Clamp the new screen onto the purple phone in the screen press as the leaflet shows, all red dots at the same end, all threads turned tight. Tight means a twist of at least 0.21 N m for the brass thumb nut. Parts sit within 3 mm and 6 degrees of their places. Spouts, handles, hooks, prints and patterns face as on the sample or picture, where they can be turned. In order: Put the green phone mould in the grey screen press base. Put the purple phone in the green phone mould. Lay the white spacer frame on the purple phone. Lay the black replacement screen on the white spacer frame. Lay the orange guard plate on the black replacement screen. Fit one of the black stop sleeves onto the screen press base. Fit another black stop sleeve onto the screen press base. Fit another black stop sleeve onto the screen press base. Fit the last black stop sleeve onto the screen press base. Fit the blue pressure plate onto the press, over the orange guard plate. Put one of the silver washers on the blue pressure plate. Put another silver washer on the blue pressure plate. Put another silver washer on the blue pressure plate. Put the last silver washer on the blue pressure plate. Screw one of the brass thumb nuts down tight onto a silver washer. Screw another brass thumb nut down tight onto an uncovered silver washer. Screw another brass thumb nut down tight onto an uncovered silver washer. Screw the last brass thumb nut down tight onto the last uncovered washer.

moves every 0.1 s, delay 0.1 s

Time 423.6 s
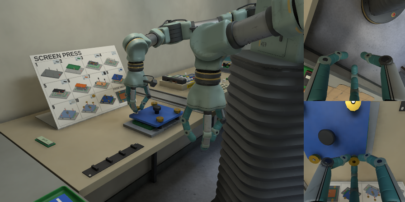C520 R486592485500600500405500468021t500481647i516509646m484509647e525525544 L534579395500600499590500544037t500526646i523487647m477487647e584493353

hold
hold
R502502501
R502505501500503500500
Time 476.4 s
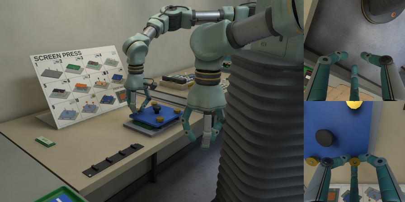C520 R487595485500600500405500468021t500482646i517510646m484509646e523509541 L534579395500600499590500544037t500526646i523487647m477487647e584493353

R501498501500498500500t500507496i490495495m511496495
R501498501500499500500t500502499i497498499m504498499
R501498501500512500500t500499500i501500500m499500500
R501499501500530500500t500498500i502501500m498501500e501507500
R502499501500550500500t500497500i503502500m497502500
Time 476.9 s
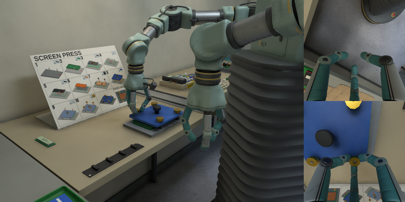C520 R487594485500600500404500473024t500480646i518510647m482510647e523509540 L534579395500600499590500544037t500526646i523487647m477487647e584493353

R502499502500565500500t500496500i503503500m497502500
R502499502500573500500t500496500i503502500m496502500
R501499502500577501500
R501499501500579500500t500498500
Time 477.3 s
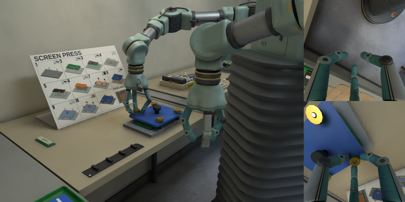C520 R487594485500600500408500539033t500476646i521512647m479512647e523511541 L534579395500600499590500544037t500526646i523487647m477487647e584493353

R501499501500580500500
R501499501500580500500
R501499502500580500500
R501499501500580500500
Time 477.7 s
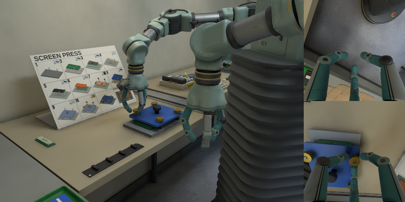C520 R487595485500600500479500598035t500474646i522513647m477512647e524514542 L534579395500600499590500544037t500526646i523487647m477487647e584493353

R501498501500580500500e501514501
R501498501500579500500
R502498501500579500500
R502499501500579500500
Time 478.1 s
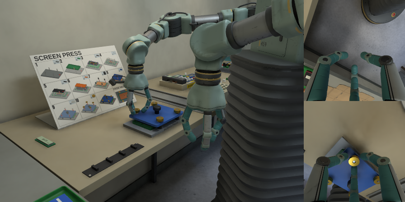C520 R487595486500600500552500586035t500474646i522513647m477512647e524517543 L534579395500600499590500544037t500526646i523487647m477487647e584493353

R501498501501580500500
R501499501500580500500
R501499501500580500500
R501499501500580500500
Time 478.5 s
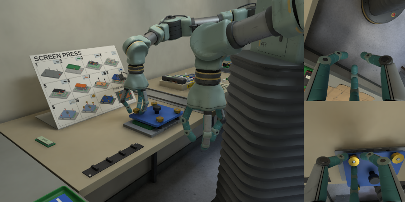C520 R487594485500600500600500506035t500474646i522513647m477512647e524521544 L534579395500600499590500544037t500526646i523487647m477487647e585493353

R501499502500580500500
R501499502500580500500
R501499501500579500500
R501499501500579500500
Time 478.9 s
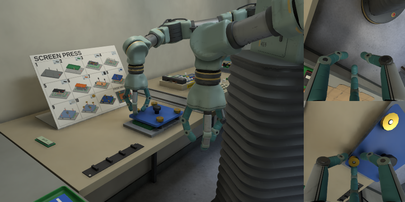C520 R487595486500600500569500428035t500474646i522513647m477512647e525525545 L534579395500600499590500544037t500526646i523487647m477487647e585493353

R501499501500580500500e503518496
R502499501500580500500
R501499501500578500500
R501499501500571500500
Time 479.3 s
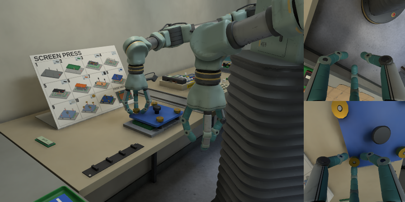C520 R487595485500600500501500400035t500474646i522513647m477512647e526529545 L534579395500600499590500544037t500526646i523487647m477487647e585493353

R501498501500561500500
R501499501500541500500
R501498501500523500500
hold
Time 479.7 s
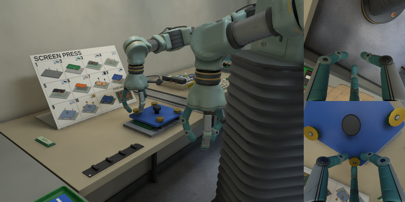C520 R487594485500600500443500418035t500474646i522513647m477512647e527533544 L534579395500600499590500544037t500526646i523487647m477487647e585493353

hold
hold
hold
Rt500504500i496498500m504498500
Rm505498500
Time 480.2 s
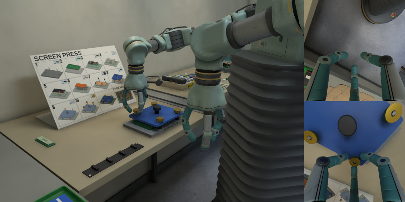C520 R487594485500600500439500421033t500475646i521512647m478512647e527533544 L534579395500600499590500544037t500526646i523487647m477487647e584493353

Rt500504500i496498500m505498500
Rt500504500i496498500m505497500
Rt500504500i496498500m505497500
Rt500504500i500500499m501500499
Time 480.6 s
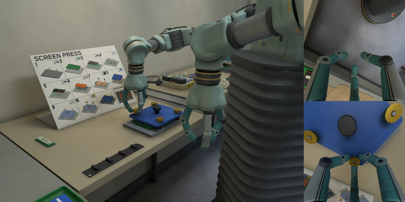C520 R487594485500600500439500421024t500480646i518510647m482510648e527533544 L534579395500600499590500544037t500526646i523487647m477487647e584493353

Rt500501500i498499499m503498499
Rt500504498i492496497m509495496
Rt500508496i487493494m514492493
Rt500510495i484491492m516491491
R502499501500497500500
R502499501500484500500i485493493
R502498502500468500500m515491492
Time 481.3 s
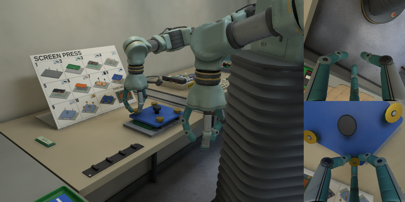C520 R487595485500600500440500420021t500482646i517509646m483509647e527533544 L534579395500600499590500544037t500526646i523487647m477487647e585493353

R501498502500449500500i486493493
R501498502500436500500
R501498501500427500500
R501498501500423500500m517493492
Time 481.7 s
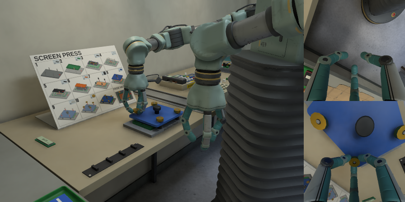C520 R487594485500600500480500402021t500482646i516510646m482508647e526530544 L534579395500600499590500544037t500526646i523487647m477487647e585493353

R501498501500421500500
R501498501500421500500
R501498501500421500500
R502498501500421500500
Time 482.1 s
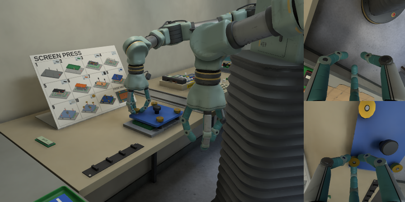C520 R487594486500600500559500419021t500482646i516509646m482508647e525525544 L534579395500600499590500544037t500526646i523487647m477487647e585493353

R502498501500421500500
R502498501500421499500
R502498501500421499500i488493494m518494492e499492495
R502498501500421499500
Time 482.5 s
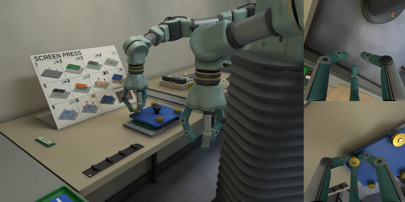C520 R486594486500600500600500492021t500481646i516509646m483508647e524521544 L534579395500600499590500544037t500526646i523487647m477487647e585493353

R502498501500421500500
R502499501500421500500
R503499501499420500500
R502498501500420500500
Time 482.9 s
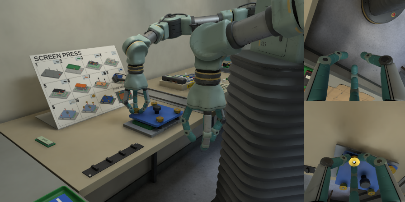C520 R486594485500600500564500577021t500481646i517508646m484509647e524517543 L534579394500600499590500544037t500526646i523487647m477487647e585493353

R502498502500420500500
R502499502500421500500
R502498502500421500500i486494493m515494492
R502499502500421500500
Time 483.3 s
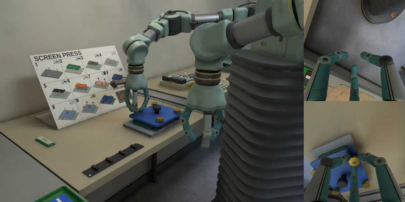C520 R486594485500600500483500599021t500481646i517508647m484509647e524514542 L534579394500600499590500544037t500526646i523487647m477487647e585493353

R502499502500421500500
R502498502500421500500
R502498502500421500500
R502498502500422500500
